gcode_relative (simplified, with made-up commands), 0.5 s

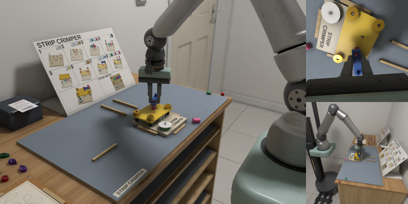R 523 -64 77, 0 0 -100, 89 45 0, 19. Base. Camera 23 670 486, 51 -74 -43, -82 -57 1

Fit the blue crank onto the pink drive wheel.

G91 G1 X1.6 Y0.9 Z-0.1 A0.0 B0.0 C7.2 S0.0
